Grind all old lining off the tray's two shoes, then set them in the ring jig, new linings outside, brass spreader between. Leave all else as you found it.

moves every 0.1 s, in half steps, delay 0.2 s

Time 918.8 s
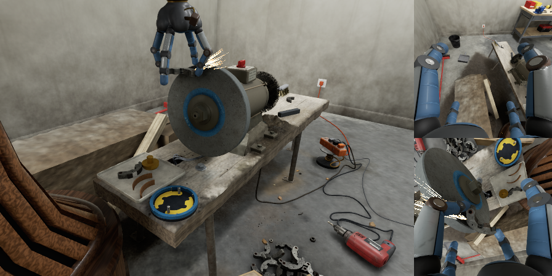C525 R483534443503600507405501531087t500447678i616500677m500554678r384500677e497451338 L349435541567550555570434474195t500610679i610500679m500390679r390500679e259468435

hold
hold
hold
hold
hold
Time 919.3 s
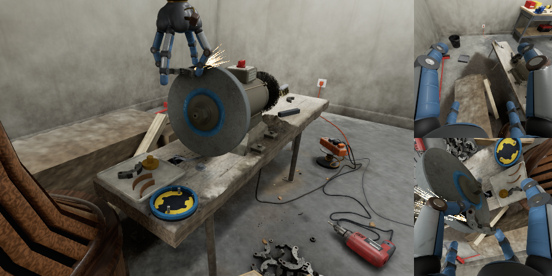C525 R483534443503600507405501531087t500447678i616500677m500554678r384500677e497451338 L349435541567550555570434474195t500610679i610500679m500390679r390500679e259468435

hold
hold
hold
hold
hold
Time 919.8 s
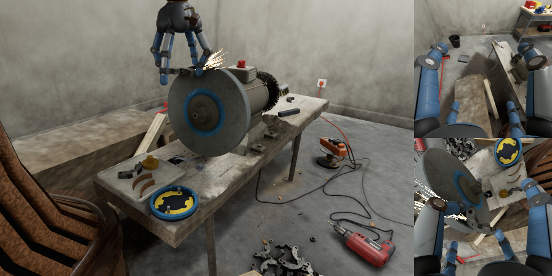C525 R483534443503600507405501531087t500447678i616500677m500554678r384500677e497451338 L349435541567550555570434474195t500610679i610500679m500390679r390500679e259468435

hold
hold
hold
hold
hold
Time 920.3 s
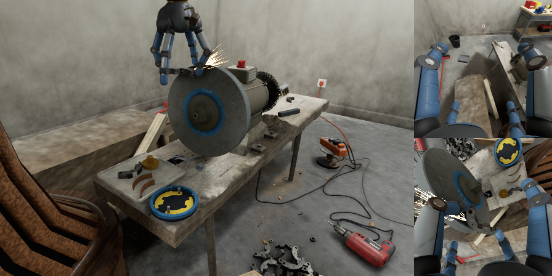C525 R483534443503600507405501531087t500447678i616500677m500554678r384500677e497451338 L349435541567550555570434474195t500610679i610500679m500390679r390500679e259468435

hold
hold
hold
hold
hold
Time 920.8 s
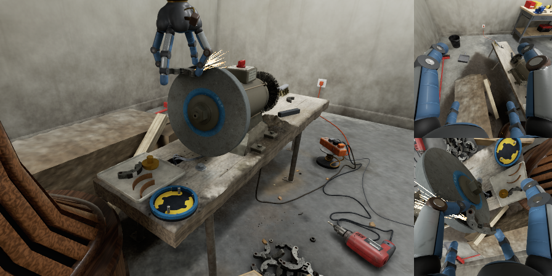C525 R483534443503600507405501531087t500447678i616500677m500554678r384500677e497451338 L349435541567550555570434474195t500610679i610500679m500390679r390500679e259468435

hold
hold
hold
hold
hold
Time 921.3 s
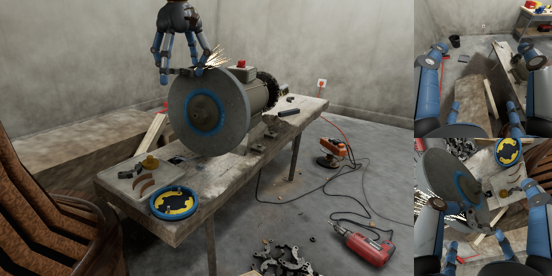C525 R483534443503600507405501531087t500447678i616500677m500554678r384500677e497451338 L349435541567550555570434474195t500610679i610500679m500390679r390500679e259468435

hold
hold
hold
Rm496458483
hold
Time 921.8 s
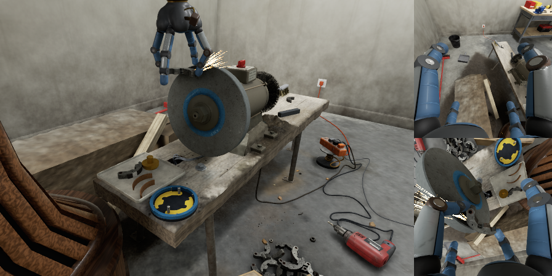C525 R483534443503600507405501531087t500447678i616500677m500554678r384500677e497451338 L349435541567550555570434474195t500610679i610500679m500390679r390500679e259468435

hold
hold
Rm499458483
hold
hold
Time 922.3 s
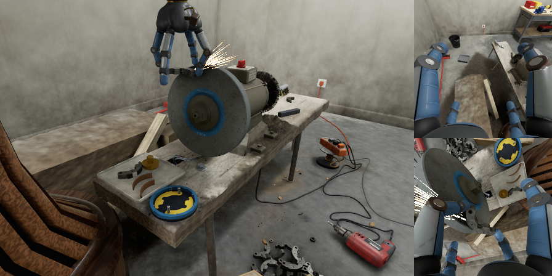C525 R483534443503600507405501531087t500447678i616500677m498554678r384500677e497451338 L349435541567550555570434474195t500610679i610500679m500390679r390500679e259468435

hold
hold
hold
hold
hold
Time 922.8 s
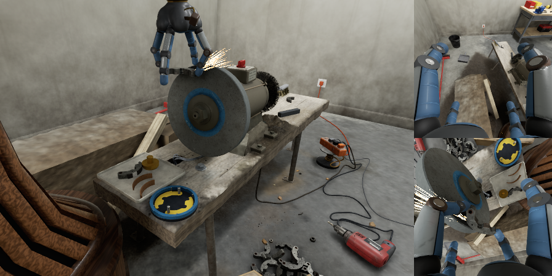C525 R483534443503600507405501531087t500447678i616500677m499554678r384500677e497451338 L349435541567550555570434474195t500610679i610500679m500390679r390500679e259468435

hold
hold
hold
hold
hold
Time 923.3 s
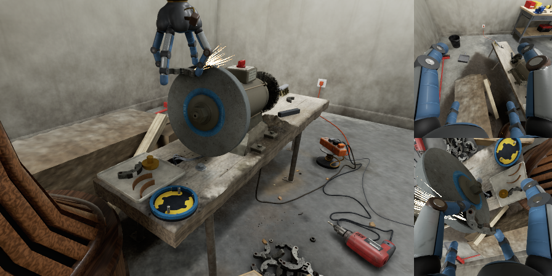C525 R483534443503600507405501531087t500447678i616500677m499554678r384500677e497451338 L349435541567550555570434474195t500610679i610500679m500390679r390500679e259468435

hold
hold
hold
hold
hold
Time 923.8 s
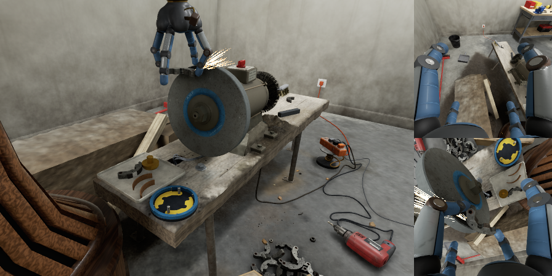C525 R483534443503600507405501531087t500447678i616500677m499554678r384500677e497451338 L349435541567550555570434474195t500610679i610500679m500390679r390500679e259468435

hold
hold
hold
hold
hold
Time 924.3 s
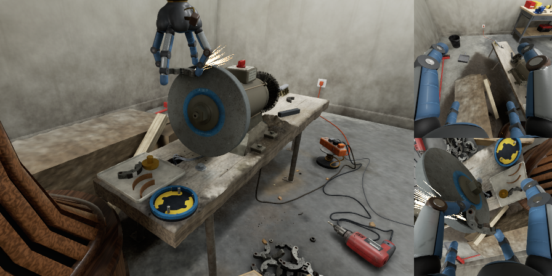C525 R483534443503600507405501531087t500447678i616500677m499554678r384500677e497451338 L349435541567550555570434474195t500610679i610500679m500390679r390500679e259468435

hold
hold
hold
hold
hold
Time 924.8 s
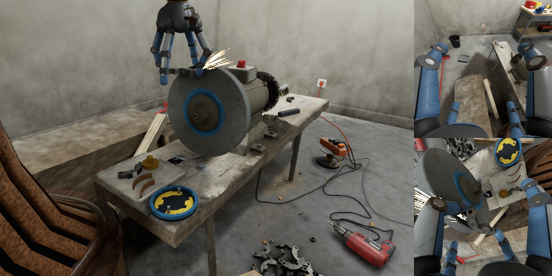C525 R483534443503600507405501531087t500447678i616500677m499554678r384500677e497451338 L349435541567550555570434474195t500610679i610500679m500390679r390500679e259468435

hold
hold
hold
hold
hold
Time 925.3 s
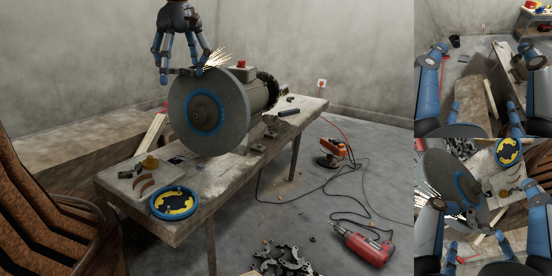C525 R483534443503600507405501531087t500447678i616500677m499554678r384500677e497451338 L349435541567550555570434474195t500610679i610500679m500390679r390500679e259468435

hold
hold
hold
hold
hold
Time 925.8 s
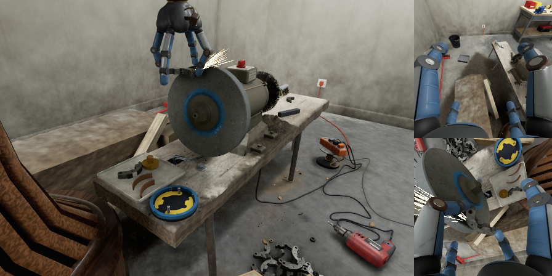C525 R483534443503600507405501531087t500447678i616500677m499554678r384500677e497451338 L349435541567550555570434474195t500610679i610500679m500390679r390500679e259468435

hold
hold
hold
hold
hold
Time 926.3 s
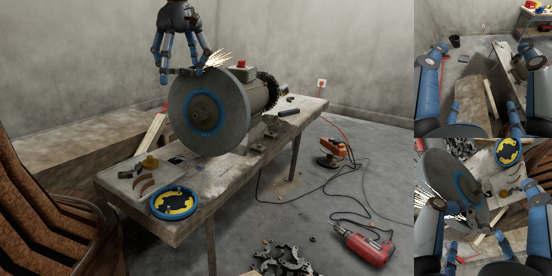C525 R483534443503600507405501531087t500447678i616500677m499554678r384500677e497451338 L349435541567550555570434474195t500610679i610500679m500390679r390500679e259468435

hold
hold
hold
hold
hold
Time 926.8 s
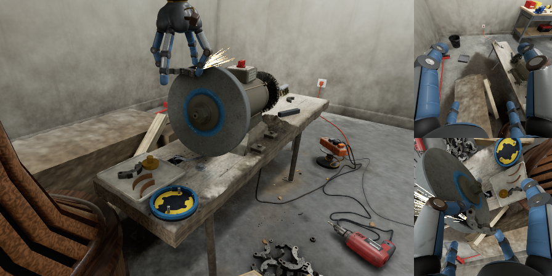C525 R483534443503600507405501531087t500447678i616500677m499554678r384500677e497451338 L349435541567550555570434474195t500610679i610500679m500390679r390500679e259468435

hold
Rm499458483
hold
hold
hold
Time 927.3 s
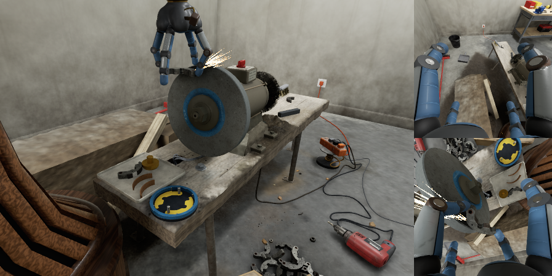C525 R483534443503600507405501531087t500447678i616500677m500554678r384500677e497451338 L349435541567550555570434474195t500610679i610500679m500390679r390500679e259468435

hold
hold
hold
hold
hold
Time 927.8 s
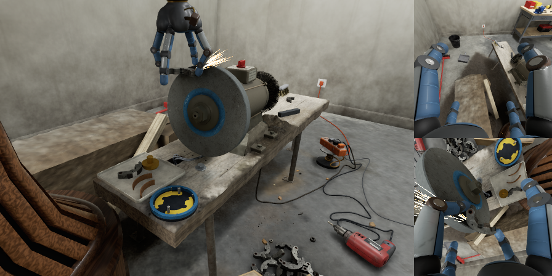C525 R483534443503600507405501531087t500447678i616500677m500554678r384500677e497451338 L349435541567550555570434474195t500610679i610500679m500390679r390500679e259468435

hold
hold
hold
hold
hold
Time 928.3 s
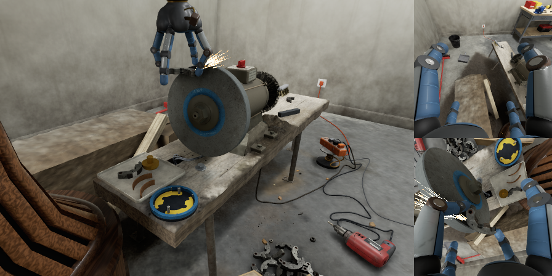C525 R483534443503600507405501531087t500447678i616500677m500554678r384500677e497451338 L349435541567550555570434474195t500610679i610500679m500390679r390500679e259468435

hold
hold
hold
hold
hold
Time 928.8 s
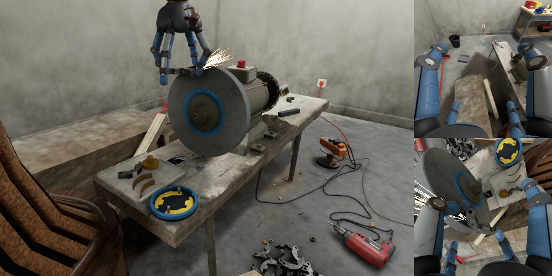C525 R483534443503600507405501531087t500447678i616500677m500554678r384500677e497451338 L349435541567550555570434474195t500610679i610500679m500390679r390500679e259468435

hold
hold
hold
hold
hold
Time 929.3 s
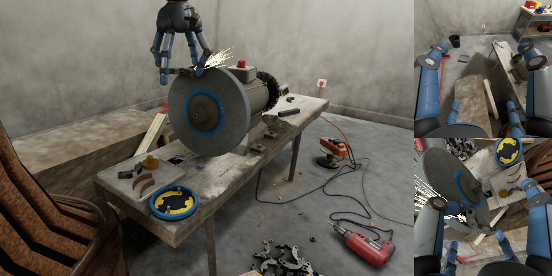C525 R483534443503600507405501531087t500447678i616500677m500554678r384500677e497451338 L349435541567550555570434474195t500610679i610500679m500390679r390500679e259468435

hold
hold
hold
hold
hold
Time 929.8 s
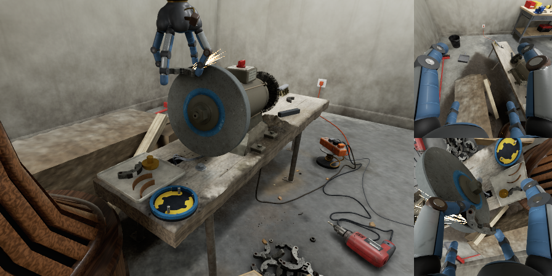C525 R483534443503600507405501531087t500447678i616500677m500554678r384500677e497451338 L349435541567550555570434474195t500610679i610500679m500390679r390500679e259468435

hold
hold
hold
hold
hold
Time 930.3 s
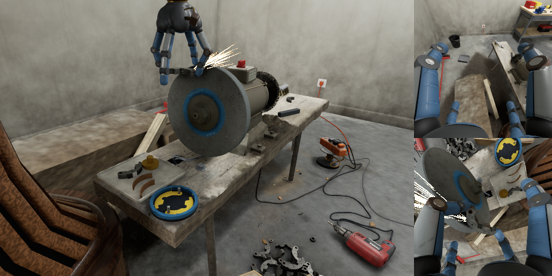C525 R483534443503600507405501531087t500447678i616500677m500554678r384500677e497451338 L349435541567550555570434474195t500610679i610500679m500390679r390500679e259468435

hold
hold
hold
hold
R495500496
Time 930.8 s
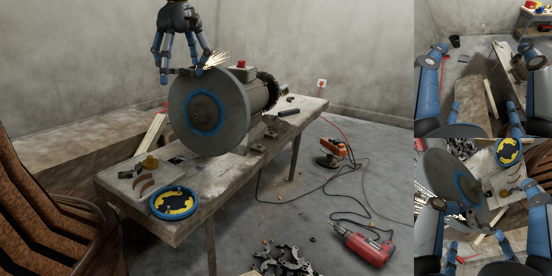C525 R483534443503600507405501531087t500447678i616500677m500554678r384500677e497451338 L349435541567550555570434474195t500610679i610500679m500390679r390500679e259468435

R491500490
R492500493
hold
hold
hold
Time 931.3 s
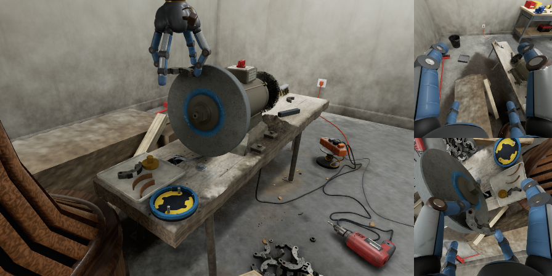C525 R482534442503600507405501531087t500447678i616500677m498554678r384500677e497450337 L348435541567550555570434474195t500610679i610500679m500390679r390500679e259468435

Rm502458483
hold
hold
hold
hold
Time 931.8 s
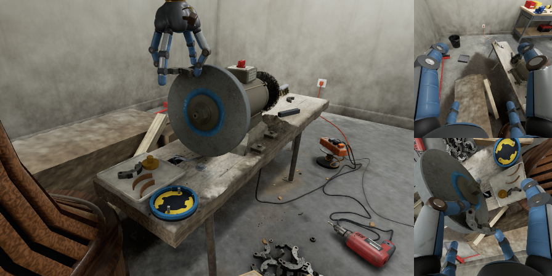C525 R482534442503600507405501531087t500447678i616500677m500554678r384500677e497450337 L349435541567550555570434474195t500610679i610500679m500390679r390500679e259468435

hold
hold
hold
hold
hold
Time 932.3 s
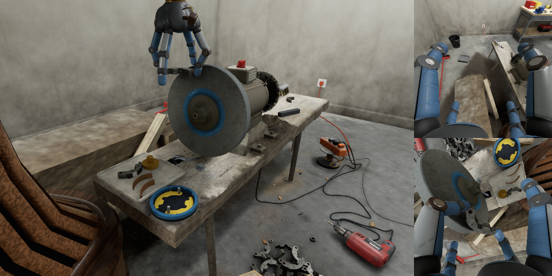C525 R482534442503600507405501531087t500447678i616500677m500554678r384500677e497450337 L349435541567550555570434474195t500610679i610500679m500390679r390500679e259468435

hold
hold
hold
hold
hold
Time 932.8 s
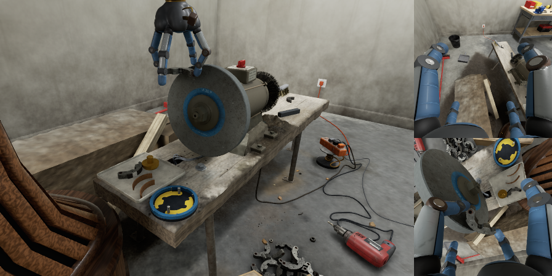C525 R482534442503600507405501531087t500447678i616500677m500554678r384500677e497450337 L349435541567550555570434474195t500610679i610500679m500390679r390500679e259468435

hold
hold
hold
hold
hold
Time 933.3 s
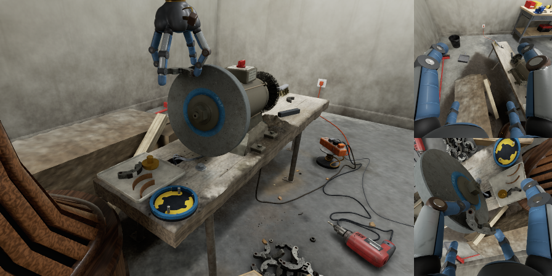C525 R482534442503600507405501531087t500447678i616500677m500554678r384500677e497450337 L349435541567550555570434474195t500610679i610500679m500390679r390500679e259468435

hold
hold
hold
hold
hold
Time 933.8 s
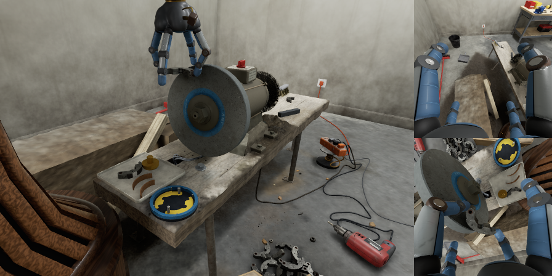C525 R482534442503600507405501531087t500447678i616500677m500554678r384500677e497450337 L349435541567550555570434474195t500610679i610500679m500390679r390500679e259468435

hold
hold
hold
hold
hold
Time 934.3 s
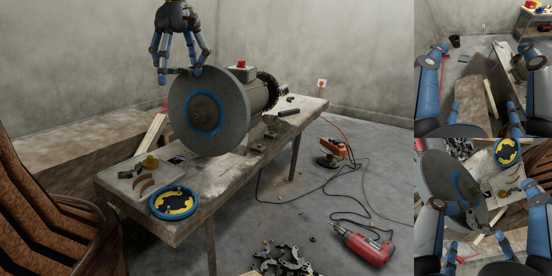C525 R482534442503600507405501531087t500447678i616500677m500554678r384500677e497450337 L349435541567550555570434474195t500610679i610500679m500390679r390500679e259468435

hold
hold
Rm499458483
hold
hold
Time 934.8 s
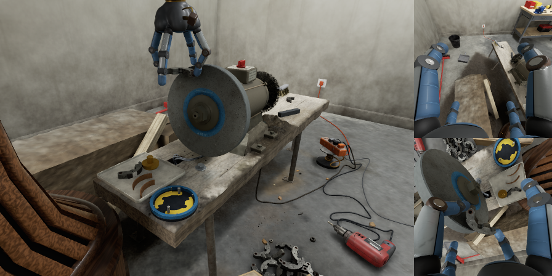C525 R482534442503600507405501531087t500447678i616500677m499554678r384500677e497450337 L349435541567550555570434474195t500610679i610500679m500390679r390500679e259468435

hold
hold
hold
hold
hold
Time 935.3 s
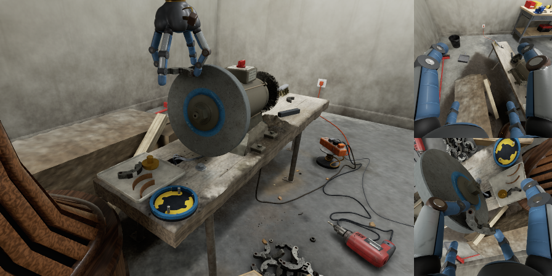C525 R482534442503600507405501531087t500447678i616500677m499554678r384500677e497450337 L349435541567550555570434474195t500610679i610500679m500390679r390500679e259468435

hold
hold
hold
hold
Rm501458483
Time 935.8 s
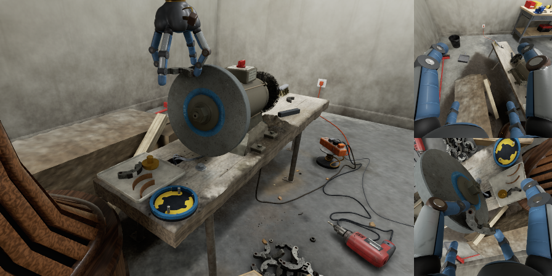C525 R482534442503600507405501531087t500447678i616500677m499554678r384500677e497450337 L349435541567550555570434474195t500610679i610500679m500390679r390500679e259468435

hold
hold
hold
hold
hold
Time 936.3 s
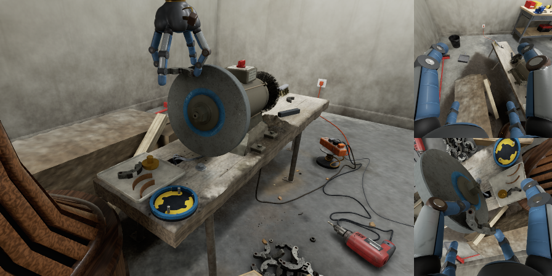C525 R482534442503600507405501531087t500447678i616500677m499554678r384500677e497450337 L349435541567550555570434474195t500610679i610500679m500390679r390500679e259468435

hold
hold
hold
hold
hold
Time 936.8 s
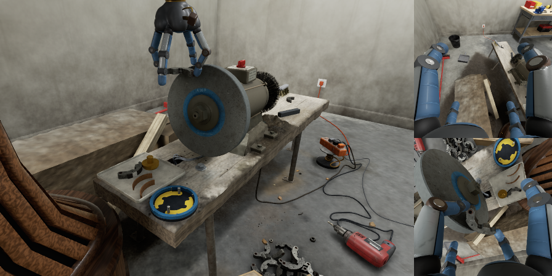C525 R482534442503600507405501531087t500447678i616500677m499554678r384500677e497450337 L349435541567550555570434474195t500610679i610500679m500390679r390500679e259468435

hold
hold
hold
hold
hold
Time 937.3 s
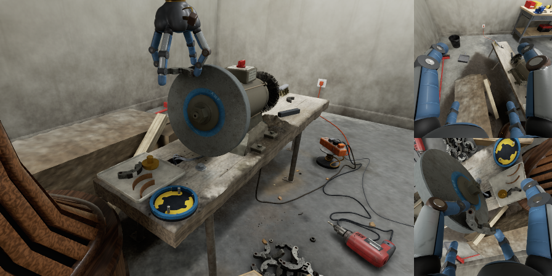C525 R482534442503600507405501531087t500447678i616500677m499554678r384500677e497450337 L349435541567550555570434474195t500610679i610500679m500390679r390500679e259468435

hold
hold
hold
hold
hold
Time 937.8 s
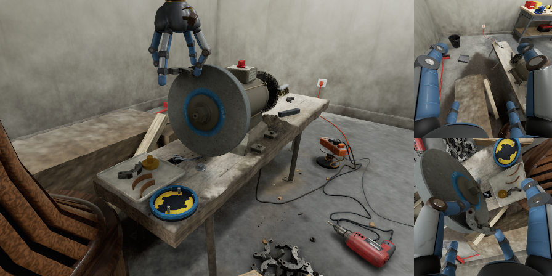C525 R482534442503600507405501531087t500447678i616500677m499554678r384500677e497450337 L349435541567550555570434474195t500610679i610500679m500390679r390500679e259468435

hold
hold
hold
hold
hold
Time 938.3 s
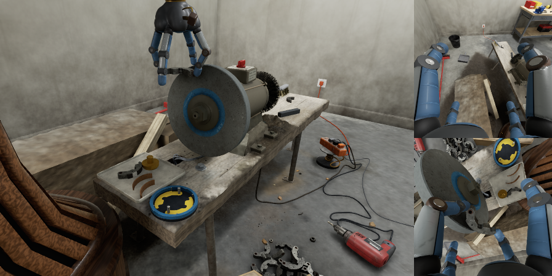C525 R482534442503600507405501531087t500447678i616500677m499554678r384500677e497450337 L349435541567550555570434474195t500610679i610500679m500390679r390500679e259468435

hold
hold
hold
hold
hold
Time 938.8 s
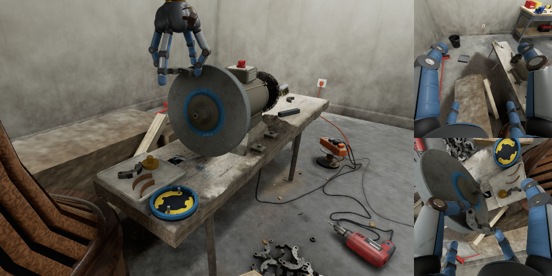C525 R482534442503600507405501531087t500447678i616500677m499554678r384500677e497450337 L349435541567550555570434474195t500610679i610500679m500390679r390500679e259468435

hold
hold
hold
hold
hold
